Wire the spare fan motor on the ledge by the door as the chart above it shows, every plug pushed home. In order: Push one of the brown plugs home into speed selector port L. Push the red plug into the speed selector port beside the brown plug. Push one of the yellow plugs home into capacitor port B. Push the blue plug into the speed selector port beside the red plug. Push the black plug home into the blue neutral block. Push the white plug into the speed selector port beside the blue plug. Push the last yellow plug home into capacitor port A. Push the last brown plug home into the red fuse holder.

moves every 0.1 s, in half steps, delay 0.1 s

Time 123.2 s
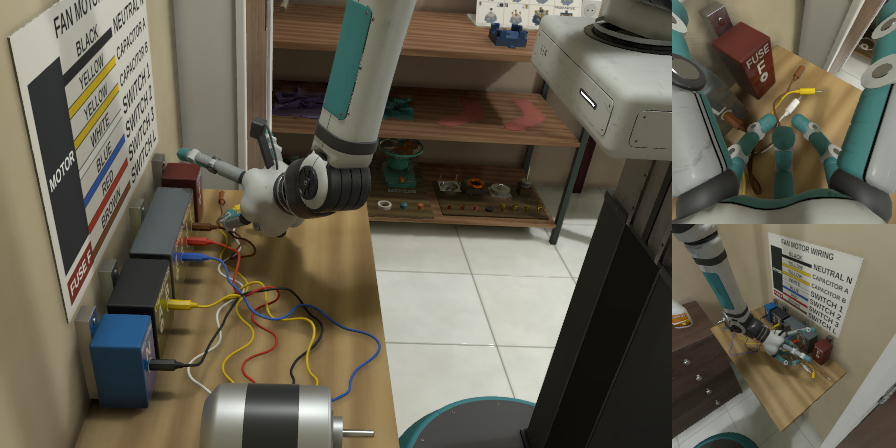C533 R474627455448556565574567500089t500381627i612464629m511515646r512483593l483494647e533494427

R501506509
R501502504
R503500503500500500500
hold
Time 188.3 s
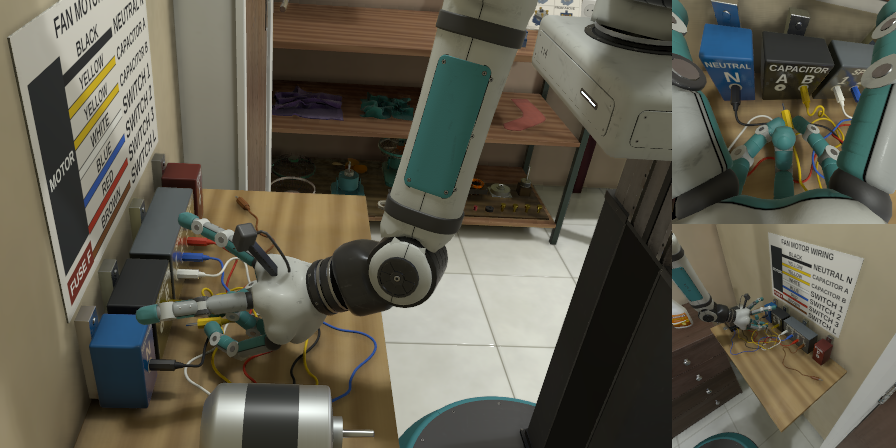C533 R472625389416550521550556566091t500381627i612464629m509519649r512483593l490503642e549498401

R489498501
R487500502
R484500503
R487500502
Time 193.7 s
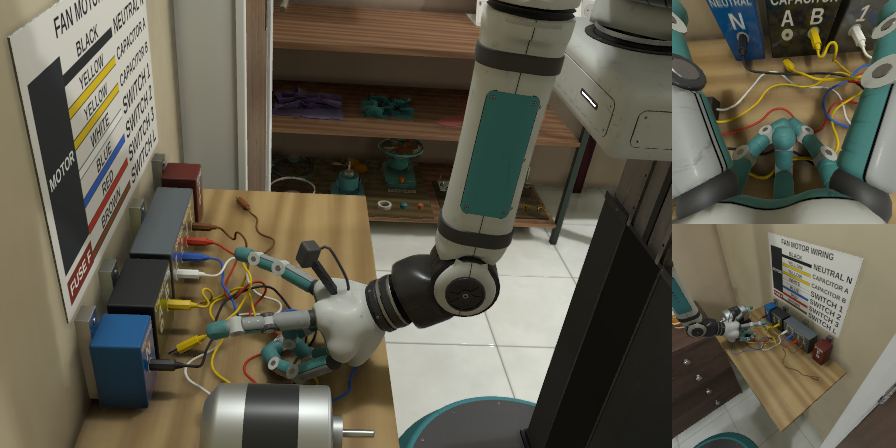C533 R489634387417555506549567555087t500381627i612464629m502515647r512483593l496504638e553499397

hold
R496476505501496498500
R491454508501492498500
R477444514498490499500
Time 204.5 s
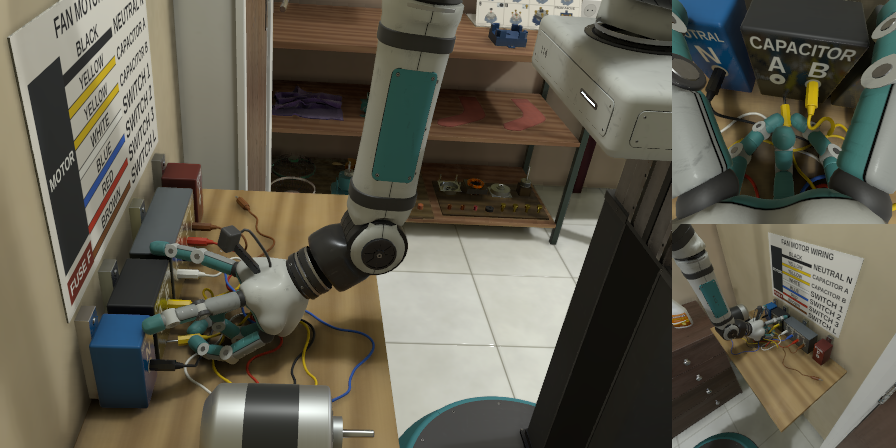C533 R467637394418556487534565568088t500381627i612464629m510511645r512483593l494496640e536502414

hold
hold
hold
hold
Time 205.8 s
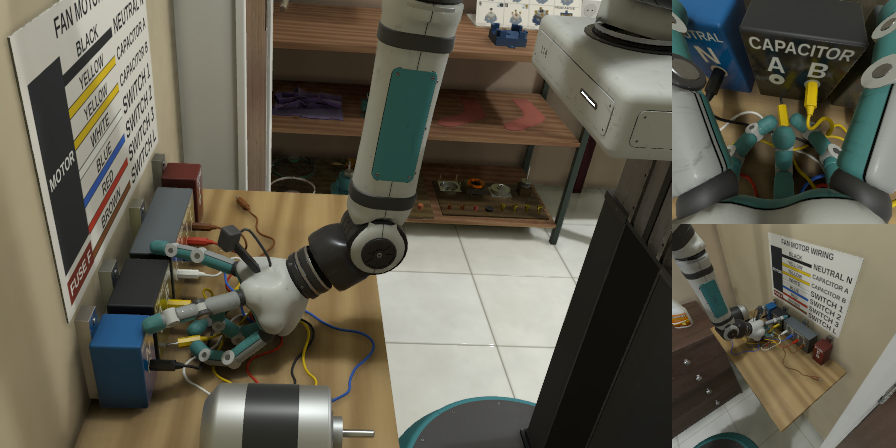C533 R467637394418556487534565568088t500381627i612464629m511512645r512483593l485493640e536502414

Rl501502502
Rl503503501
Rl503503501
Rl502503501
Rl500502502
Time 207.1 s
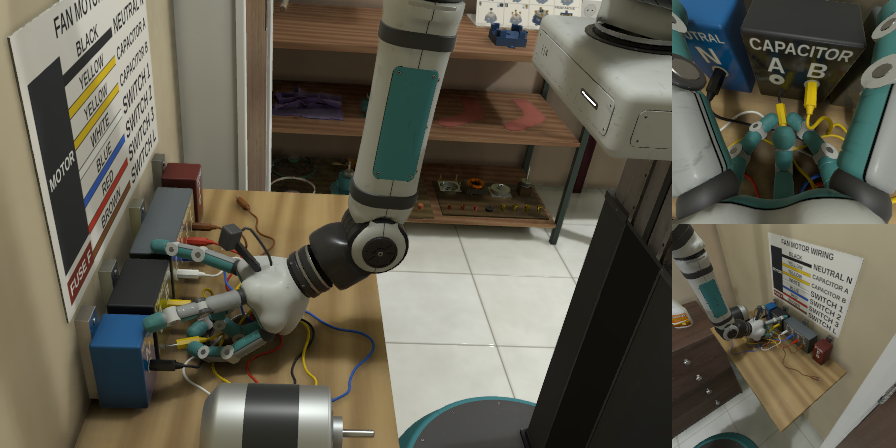C533 R467636394418555487533565568084t500381627i612464629m506509647r512483593l486494646e536502414

Rm497502498l489506503
hold
Rm503501499l499500500
Rm504500499l498499501
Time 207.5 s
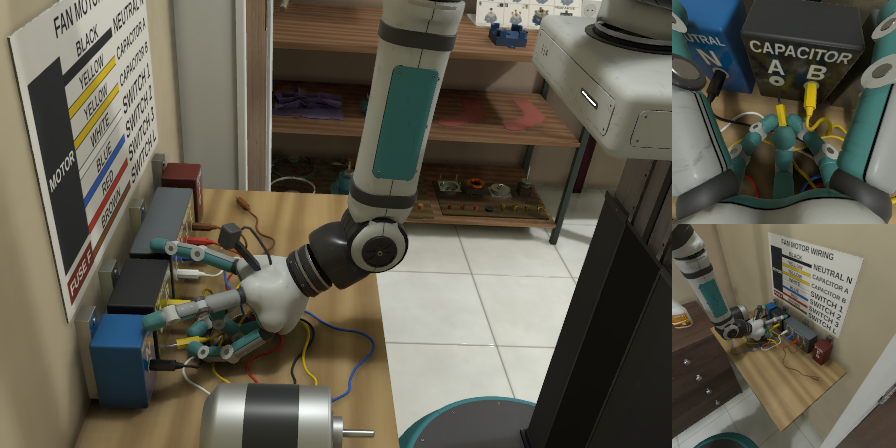C533 R467636394418555487533566568085t500381627i612464629m506511647r512483593l485496646e536502414

R501504503m504498499l497498501
Rl495499503
Rm499499501l492500504
Rm498500501l495501502
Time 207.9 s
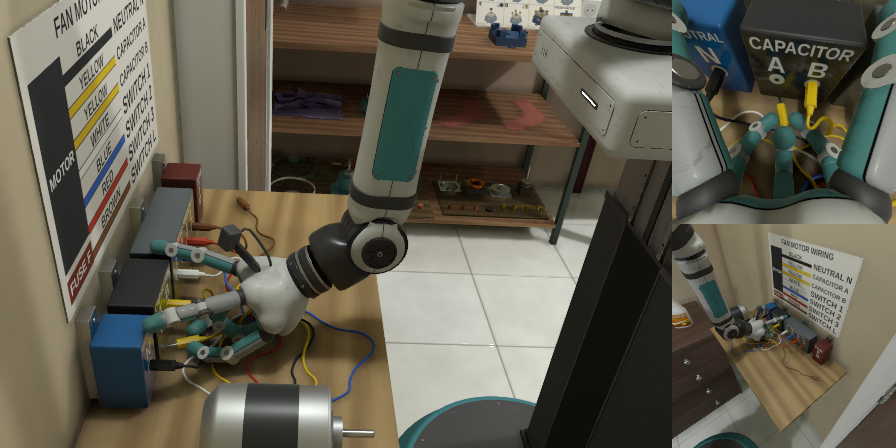C533 R467637394418556487534565568086t500381627i612464629m510509646r512483593l487494645e536502414

Rm497501501l494503502
Rl493504502
R497500501500490500500l491506503
R497502501500480500500m497500499l490506503
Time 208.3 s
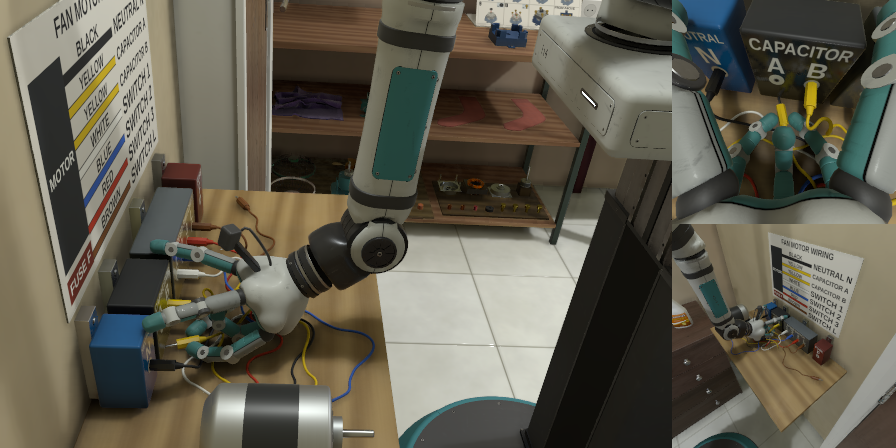C533 R467636394418556487533565568086t500381627i612464629m508510647r512483593l486494646e536502414

R499502504500484500500m496500499l488506504
Rm496499498l487505504
Rm497498498
Rm498497498
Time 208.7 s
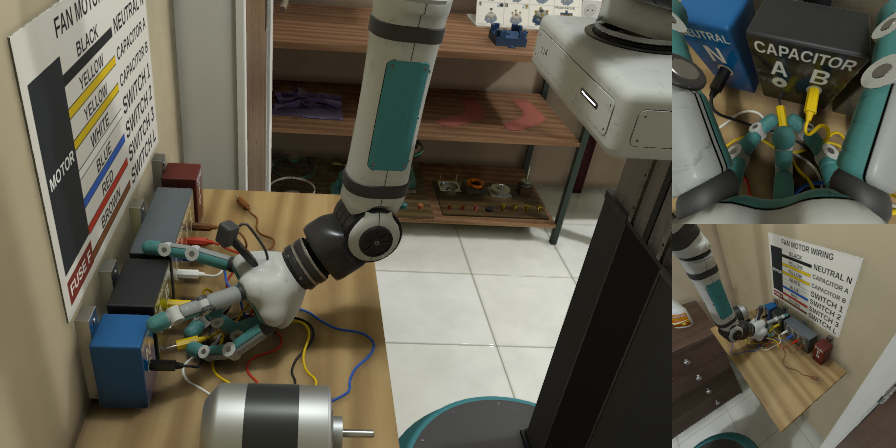C533 R466636394419555479527566570085t500381627i612464629m506511647r512483593l485495646e534501418

Rm500497499
Rm501496499
Rm494489493l506505498
Rm493490493l511506494
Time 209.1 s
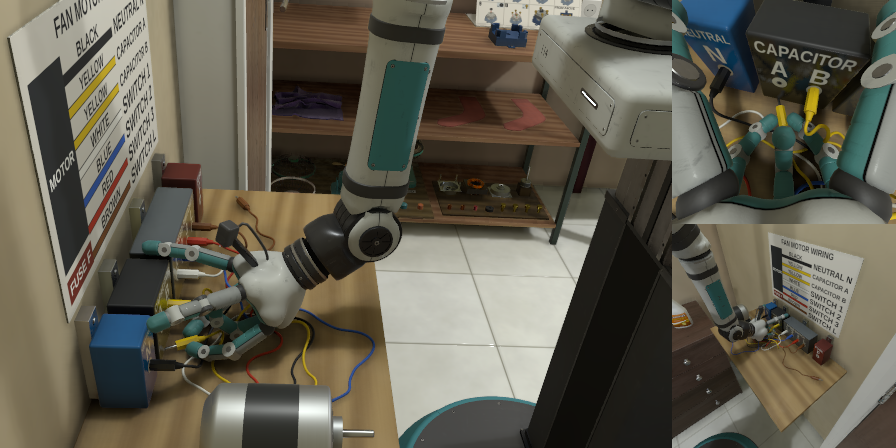C533 R466636394419555479527566570085t500381627i612464629m507508646r512483593l485495646e534501418

Rm493493494
R501502503502500501500m493497496l508507494
hold
hold
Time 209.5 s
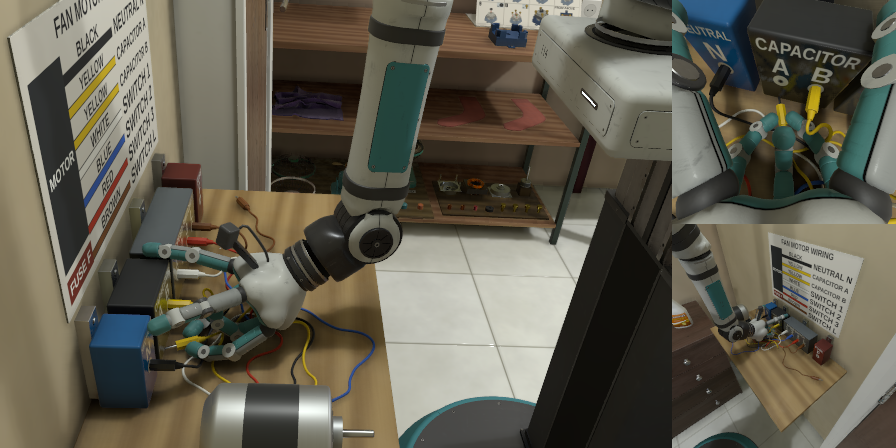C533 R466636394420556479526565571084t500381627i612464629m507506645r512483593l487494646e534502418

hold
Rl508506495
hold
hold
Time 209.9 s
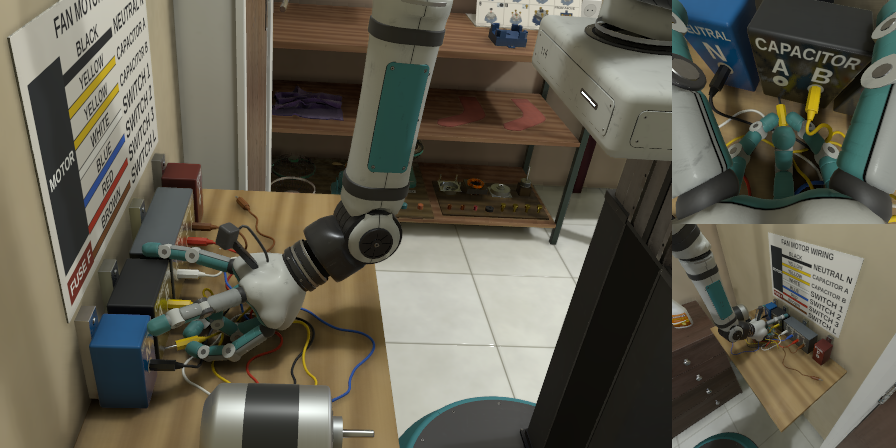C533 R466636394420555479526565571084t500381627i612464629m507507645r512483593l487494645e534502418

R508494500502504501500
R515488500504508501500
R520486498506512502500
R520484496506516502500
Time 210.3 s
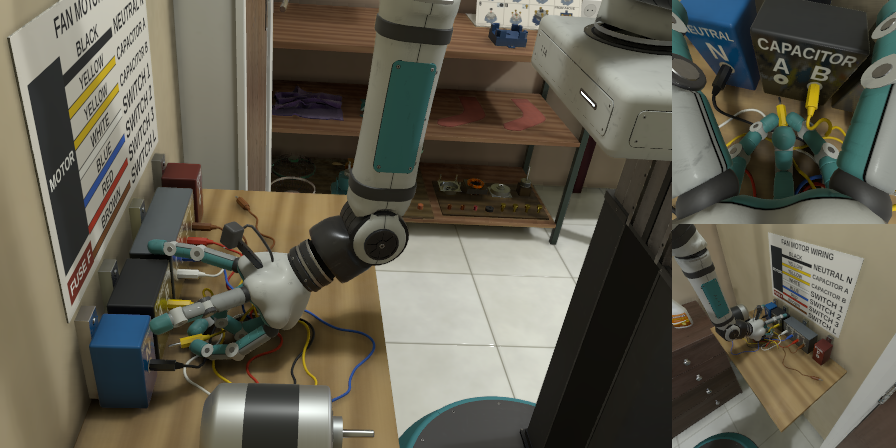C533 R468636394419556482528564571084t500381627i612464629m507507645r512483593l487495645e535501416

R519482493506518502500
R518482495508520500500
R514480494508522500500
R511478493508522500500
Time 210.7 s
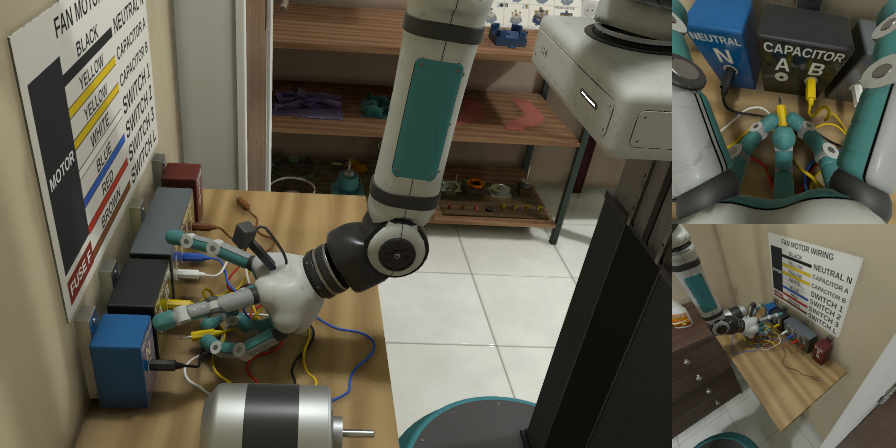C533 R471632393417556496537561570084t500381627i612464629m507507645r512483593l487495645e541498410

R506476494508522500500
R506478494506520500500
R504482495504516499500
R503486499504512499500
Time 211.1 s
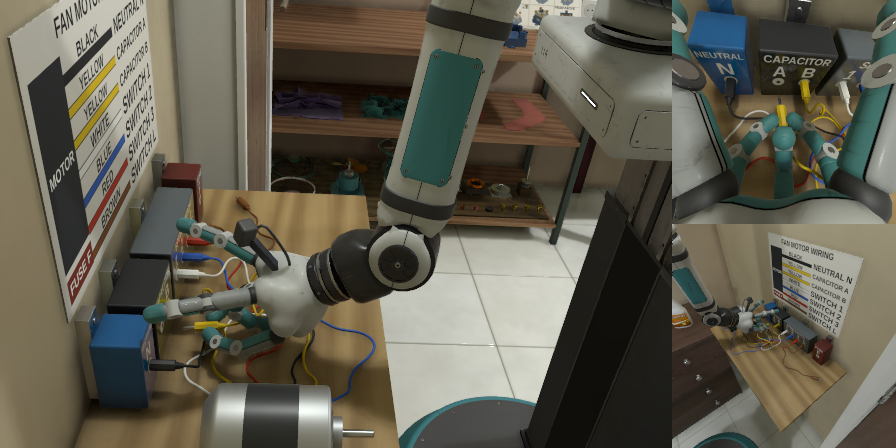C533 R473628392418555512548557566084t500381627i612464629m507507645r512483593l487495645e546496405

R503492499
hold
hold
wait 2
R494498500502502507500
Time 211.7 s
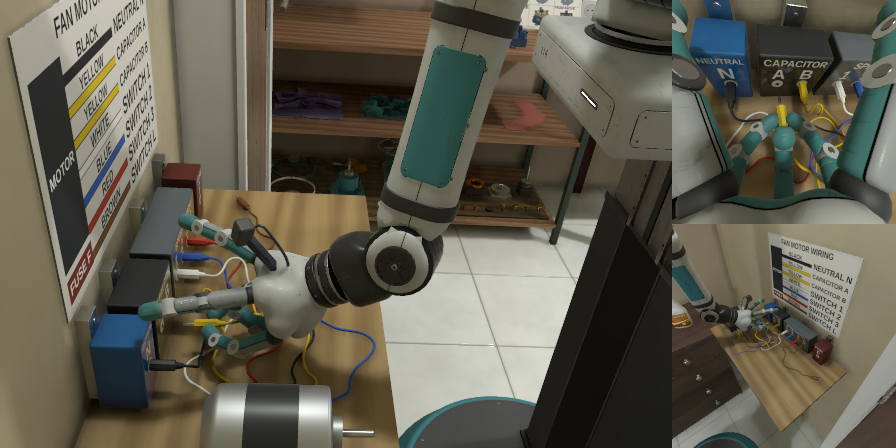C533 R473626391419555518552556565084t500381627i612464629m507507645r512483593l487495645e548495403

R486498498505504512500
R485500500504502508500
R487500500
R489502503
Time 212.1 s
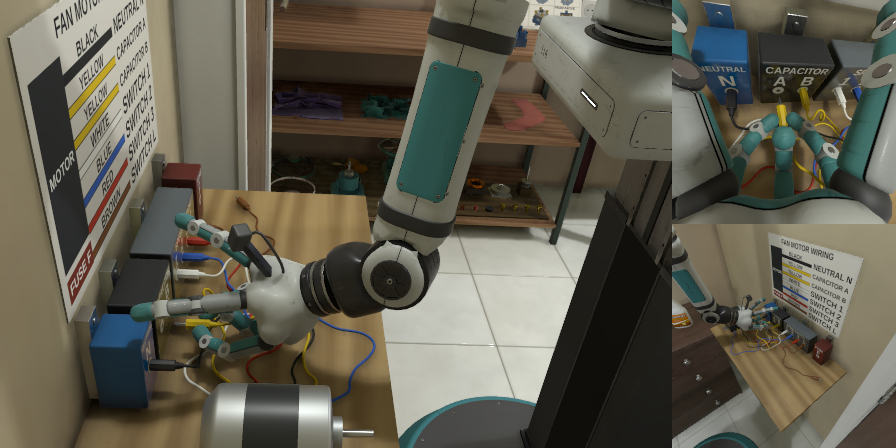C533 R470626390416551520550557565084t500381627i612464629m507507645r512483593l487495645e547498402

R491502503
R492502504
R493502502
R494500500
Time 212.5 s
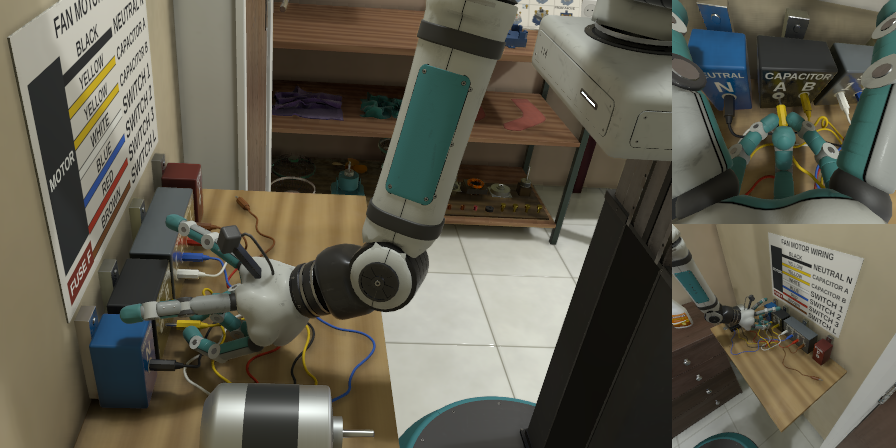C533 R468627391416551520550557565084t500381627i612464629m507507645r512483593l487495645e546500403

R496498501
hold
R501498503
hold
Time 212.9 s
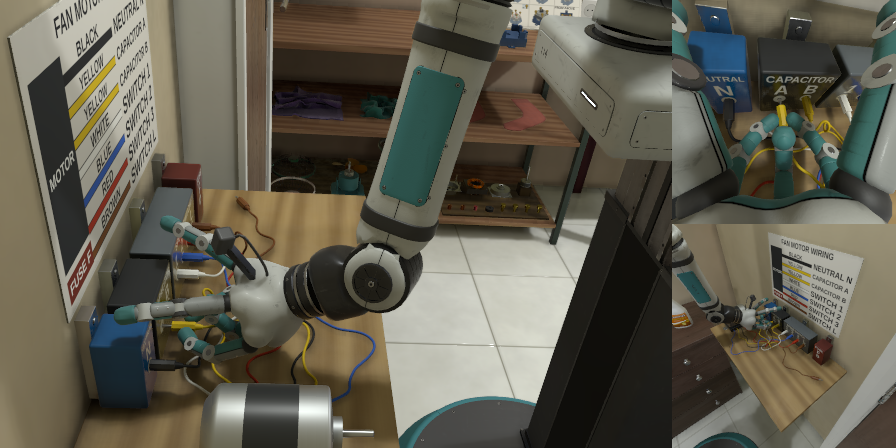C533 R466628391416551520550557565084t500381627i612464629m507508645r512483593l487495645e545500403

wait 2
R497496501
R494496500
R491496501
R491498501
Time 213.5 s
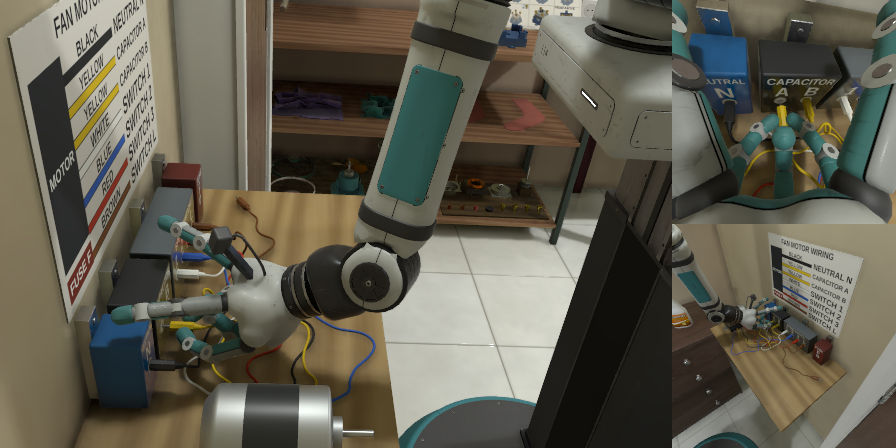C533 R466628390416551520550557565084t500381627i612464629m506508645r512483593l487496645e545501403

hold
hold
hold
hold
hold
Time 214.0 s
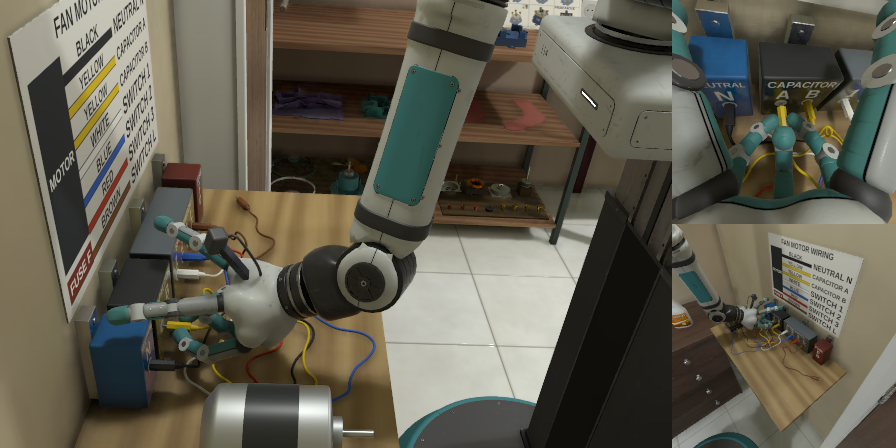C533 R465628390416551520550557565084t500381627i612464629m506508645r512483593l487496645e545501403

R497496503
hold
hold
R497498501
hold
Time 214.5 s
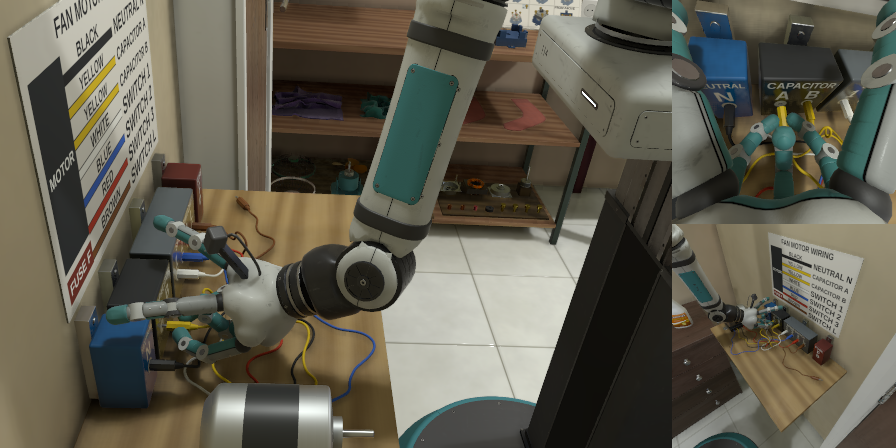C533 R465627390416551520550557565084t500381627i612464629m506508646r512483593l487497645e545501404

hold
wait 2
Rm501502499l498500499
Rm503505500l494498500
Rm503505500
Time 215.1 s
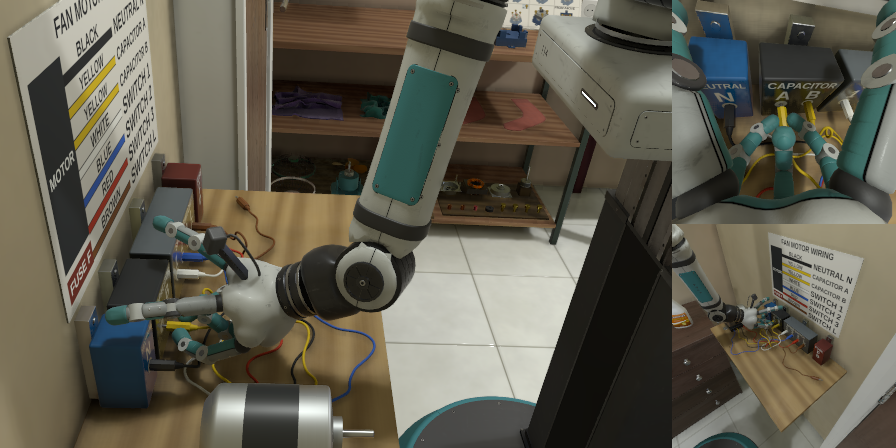C533 R464628390416551520550557565085t500381627i612464629m507509645r512483593l486497645e545501404

Rm504505500l494497500
Rm504505501l499499501
Rm502502501
Rl502500501
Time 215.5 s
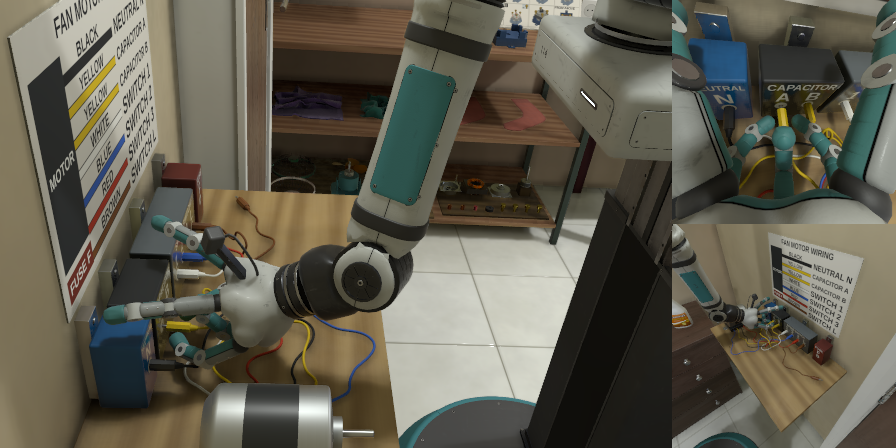C533 R464628390416551520550557565090t500381627i612464629m511515645r512483593l480494645e545501404

Rm499499501l502500501
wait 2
R510498503500494500500
R518500503499488496500
R522500505500486494500
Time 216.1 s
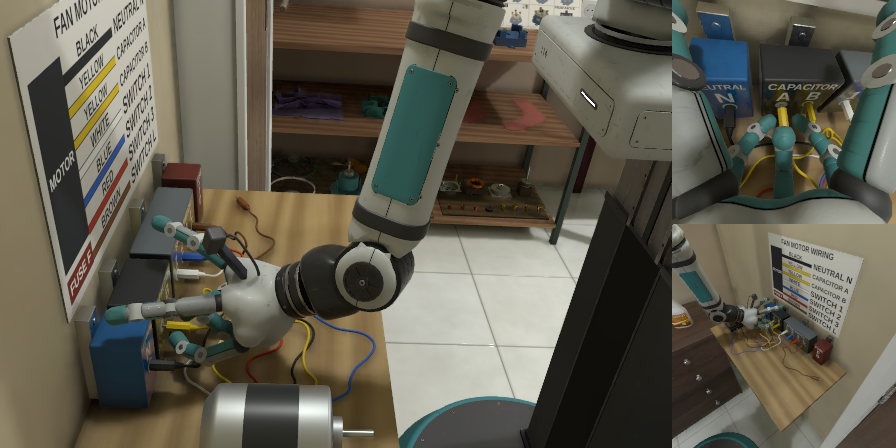C533 R464628390416551520550557566089t500381627i612464629m511515647r512483593l482495647e545501404

R520500504499486496500
R518502503499488496500
R514500502499492496500
hold
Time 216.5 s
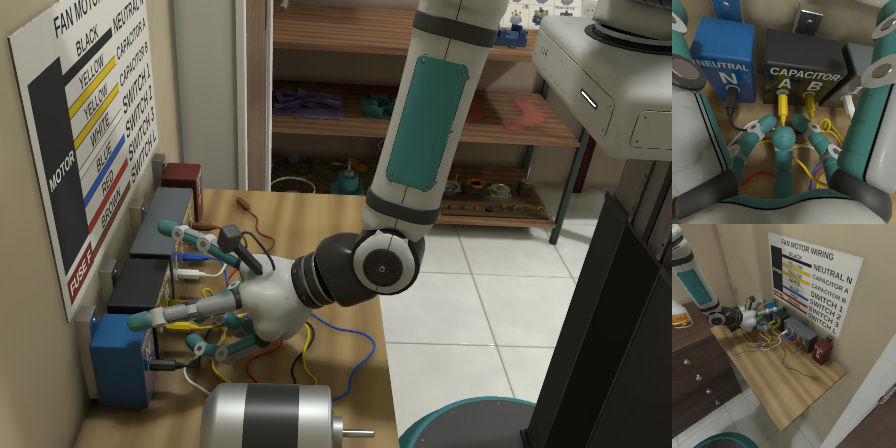C533 R468628391416554511545555571089t500381627i612464629m511515647r512483593l482495647e545497406

hold
hold
Rm496495500l506502500
hold
hold
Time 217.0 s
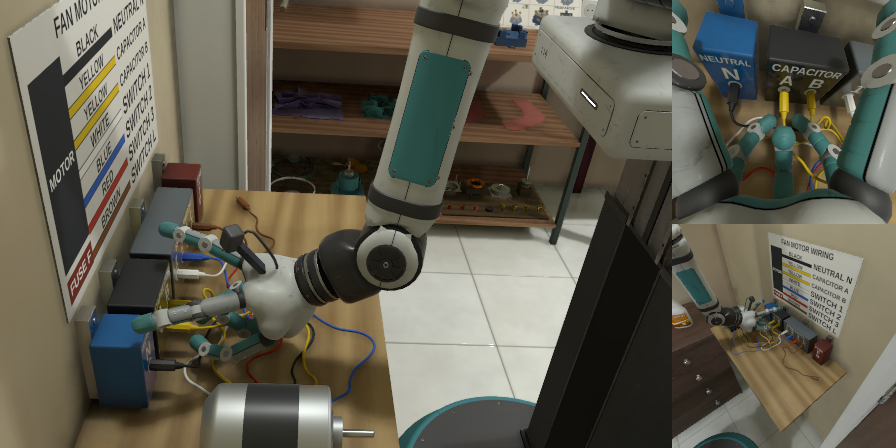C533 R469628390417555509544555571089t500381627i612464629m510514647r512483593l483495647e545497406

Rm496495499l506502499
Rm496494498l506502499
Rl506502499
Rm497496498l506502498
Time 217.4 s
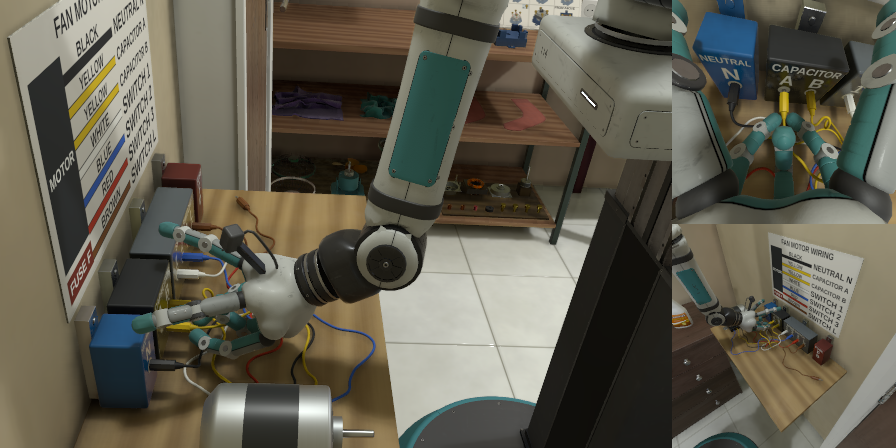C533 R469628390417555509544555571084t500381627i612464629m506508647r512483593l490497647e545497406

Rm495494497l508502497
Rm494493496l510503495
Rl511503494
Rm492491494l512504493
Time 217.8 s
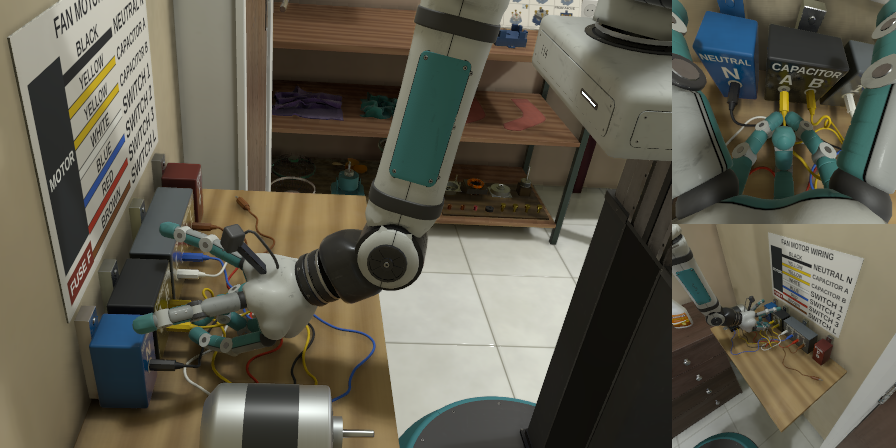C533 R470628390417555509544555571083t500381627i612464629m506507647r512483593l492497647e545497406

Rm491491493l511504493
R499498502
R495498503
R489496501
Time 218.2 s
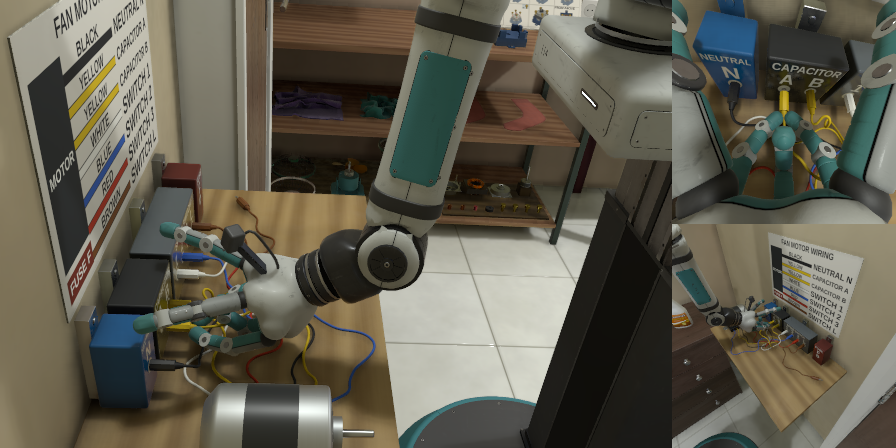C533 R470629391417555509544554571083t500381627i612464629m506506647r512483593l492496647e545497406

R485494500
R483494501499500502500m498498498l503502498
R482496503m499497497l505502496
R480496502m500495497l508502495
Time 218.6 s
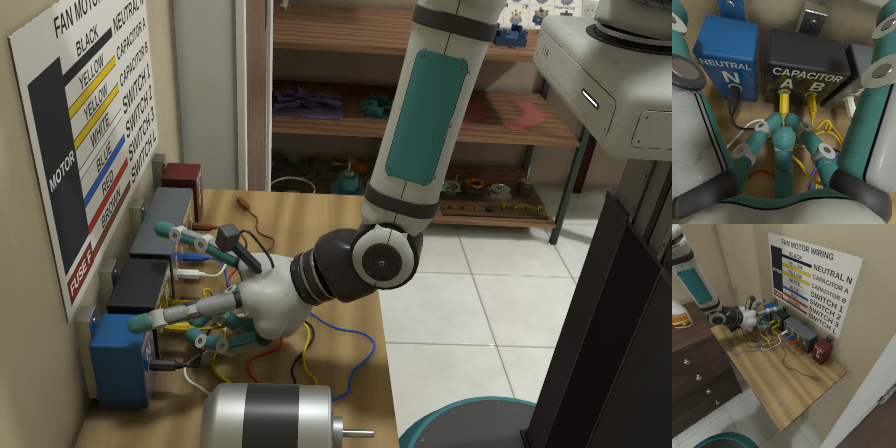C533 R468628390417555509544554572083t500381627i612464629m504508647r512483593l490498647e544497406

R480496502m499492495l511501494
R479496502m498488494l512500494
R479496502m499488495l512499495
hold
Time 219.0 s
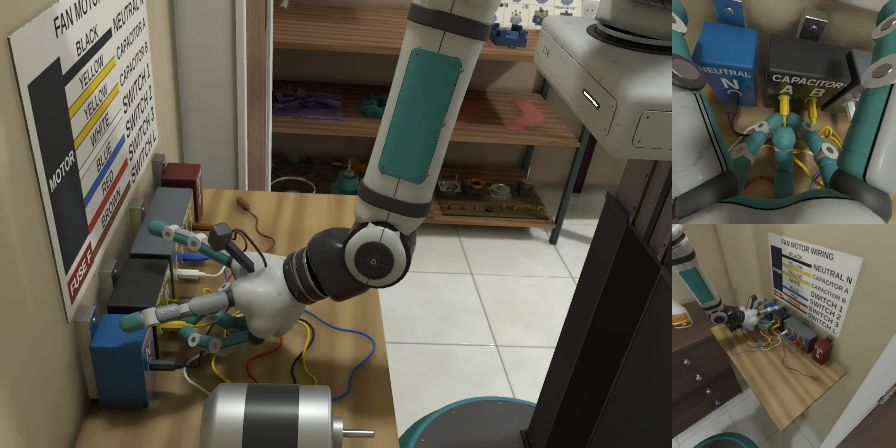C533 R466628390417555509544554572084t500381627i612464629m506508646r512483593l492497646e544497407

Rm495496499l504502499
Rl506503498
Rm494497499l508504497
Rm495494497l509503495
Rm501503500l497499500
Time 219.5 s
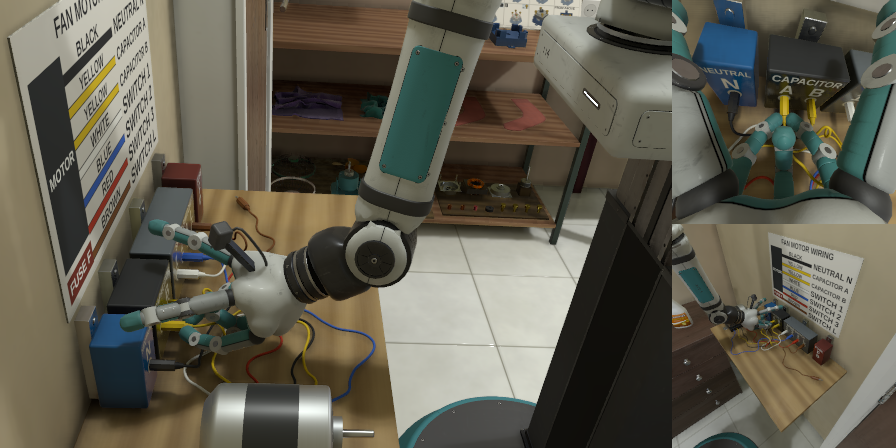C533 R467628390417555509544554572084t500381627i612464629m505509648r512483593l491499647e544497407

Rm503505501l495498501
Rm504505501l495497501
Rm505503500l495495500
Rm506503500l496495500
